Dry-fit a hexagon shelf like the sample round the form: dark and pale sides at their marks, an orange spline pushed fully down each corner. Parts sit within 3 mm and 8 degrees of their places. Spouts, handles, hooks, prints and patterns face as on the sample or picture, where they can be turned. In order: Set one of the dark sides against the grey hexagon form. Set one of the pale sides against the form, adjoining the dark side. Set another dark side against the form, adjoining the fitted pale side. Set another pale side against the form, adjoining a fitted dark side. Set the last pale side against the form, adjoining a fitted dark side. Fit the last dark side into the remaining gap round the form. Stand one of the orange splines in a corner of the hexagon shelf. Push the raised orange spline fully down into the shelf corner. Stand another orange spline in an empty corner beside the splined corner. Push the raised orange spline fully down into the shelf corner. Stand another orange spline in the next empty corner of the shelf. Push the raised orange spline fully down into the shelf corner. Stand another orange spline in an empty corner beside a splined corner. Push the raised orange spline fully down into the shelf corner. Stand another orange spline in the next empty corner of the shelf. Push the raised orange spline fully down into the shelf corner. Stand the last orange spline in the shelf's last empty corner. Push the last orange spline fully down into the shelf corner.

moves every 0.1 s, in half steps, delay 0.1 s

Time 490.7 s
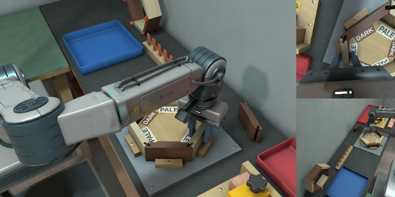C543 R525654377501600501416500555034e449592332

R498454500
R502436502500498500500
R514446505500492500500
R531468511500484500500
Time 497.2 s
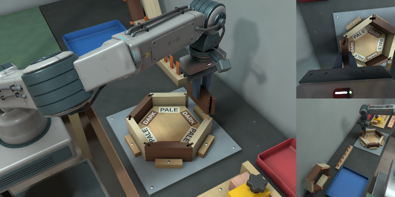C543 R527638400501600500411501454018e457580346

R496554500
R496544500
R498534500
R500526498
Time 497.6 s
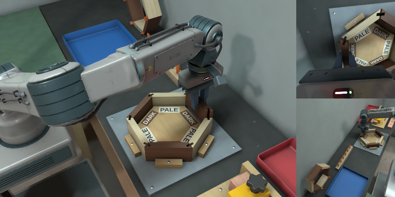C543 R527648400501600500411501454018e458584345

R500524500
R500518500
R500512500
hold
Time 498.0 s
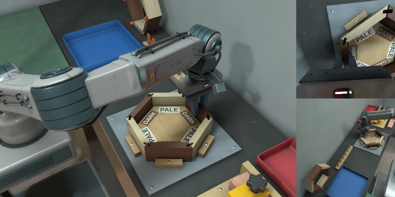C543 R527654400501600500411501454018e459586344

hold
R500500500
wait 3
R500500500500500500517
hold
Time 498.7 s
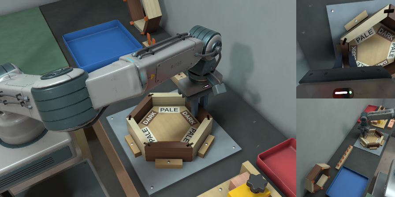C543 R527654400501600500411501454018e459586344

hold
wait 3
R500492500
R500480500
R500458500
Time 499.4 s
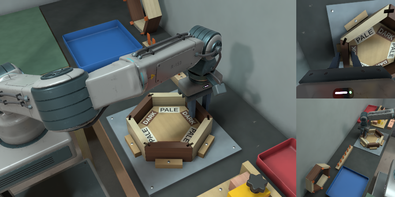C543 R527654400501600500411501454035e459586344

R500442500500500500490
R498446504
R495466512
R489486535
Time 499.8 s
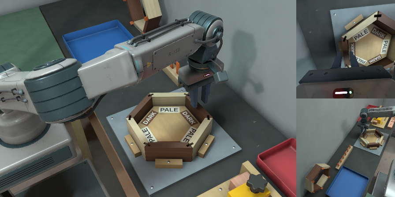C543 R527644400501600500411501454025e457582345

R479496560
R468500588
R463500605
R460500615
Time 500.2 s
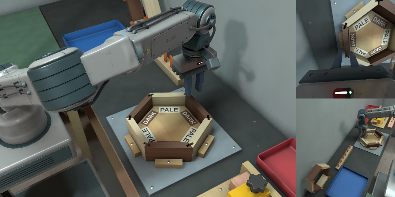C543 R524642409501600500411501454025e459579350

R458500617e533492559
R458500617
R460500617
R460498617
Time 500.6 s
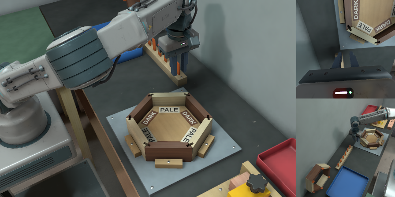C543 R514642436501600500411501454025e465576362

R458498617
R458500617502500502500
R460500617
R460500615
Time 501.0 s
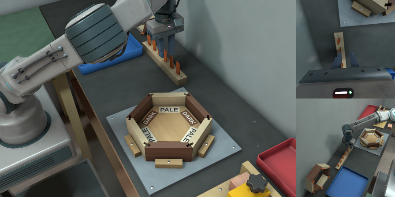C543 R505642460500600500411500454025e471574379

R458498617
R458500615
R463500609
R468500590
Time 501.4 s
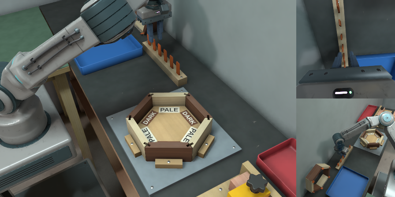C543 R498642482499600501411500454025e475575400

R476502568
R487506539
R494510518
hold
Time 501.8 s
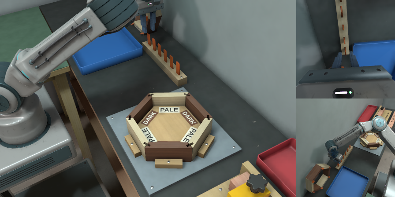C543 R491643500499600501411500454025e475577413

hold
R500500500
hold
hold
hold
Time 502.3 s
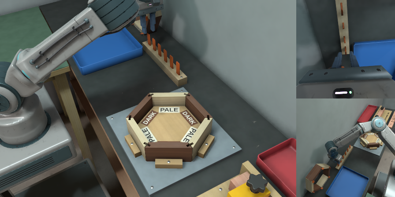C543 R491644500499600501411500454025e475577414

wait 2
R500504500500502498500
R500508502
R500518502
R500524502
R500522500
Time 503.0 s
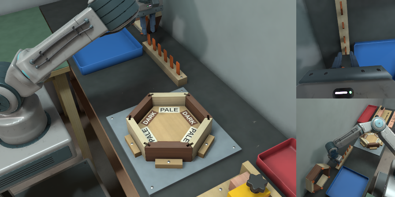C543 R491646501500600501411501455025e475577414

R500514500
R500508498
hold
hold
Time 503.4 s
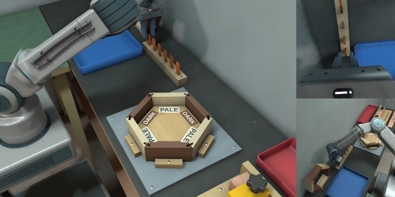C543 R491649501500600501411501455025e476579414

R500500500500500500476
hold
hold
hold
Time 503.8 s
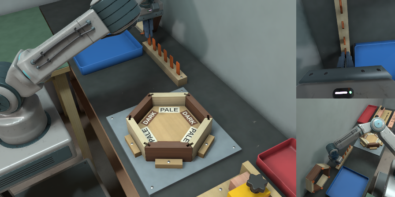C543 R491649500500600501411501455004e476579414

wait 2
R500490500
R500476500
R500448500
R502424500
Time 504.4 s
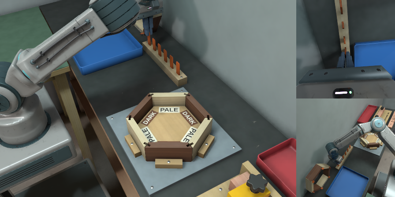C543 R491646500500600501411501455004e476578414

R500412500500502500500
R501422494500504500500
R500448472500514500500
R501474444500528500500e488476449
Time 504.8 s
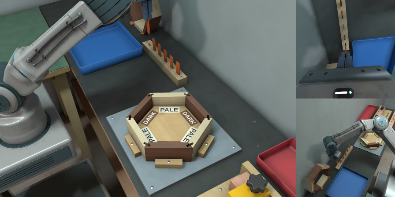C543 R491629500500600501410501457004e472572413

R501490412500544500500
R503498390500558502500
R501500376500564502500
R501500372500566502500
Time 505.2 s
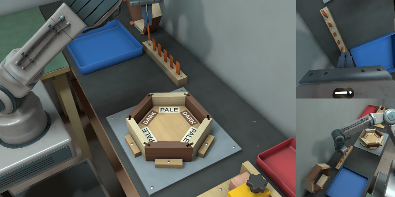C543 R492627480500600501400500491004e467565398

R501498370500566502500
R501498372500566502500
R501500372498566500500
R501500372498566500500
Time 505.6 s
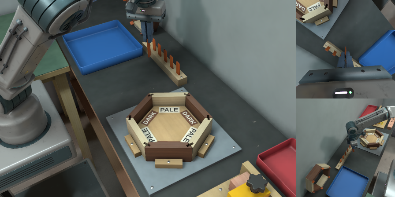C543 R492627453500600501408500538004e454555377

R503498372500566500500e421472435
R503498374500566502500e423478443
R502500384500560502500e427482458
R500502400498552500500e438484471
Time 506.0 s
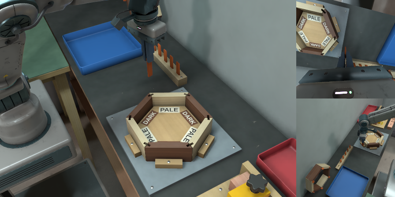C543 R492627427500600501436499577004e437549364

R500504432498536500500e460490481
R501508462500520500500e481496490
R501516486
R500518496
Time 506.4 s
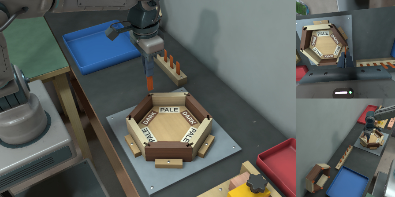C543 R493629414500600501455499589004e428547359

R500512500
hold
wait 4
R500500502
R500502504498500500500
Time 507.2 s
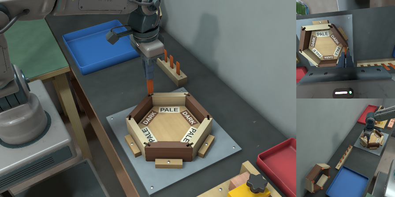C543 R493631414501600501455499589004e428547359

R500508504
R500512502
R500516500
R500516500
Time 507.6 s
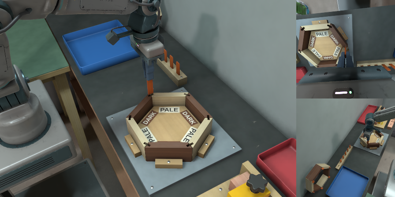C543 R493632415500600500455500589004e429547359

R500514500
R500512500
hold
hold
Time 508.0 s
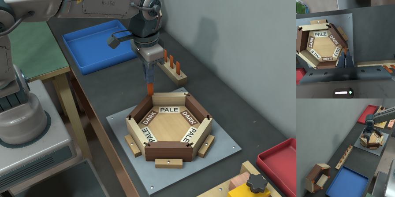C543 R493635415501600500455500589004e430548359

hold
R500502500500500500510
hold
R502500500
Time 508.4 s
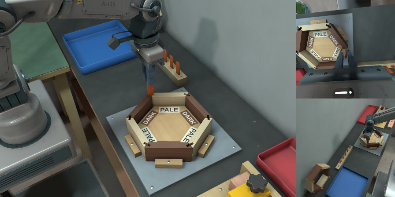C543 R493636415500600500455500589014e430548359

hold
R500496500
R500492500
R500486500
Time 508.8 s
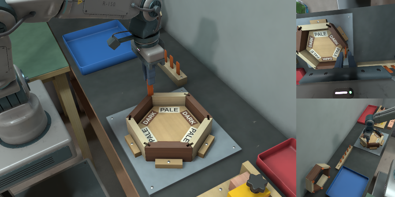C543 R493635415500600500455500589014e430548359

R500480498
R503482492
R507490485
R507506485
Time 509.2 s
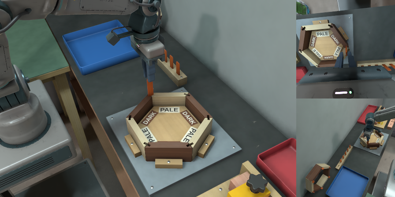C543 R493632414501600500454500589014e429547359

R505522492
R500534498
R500544500
R500548500
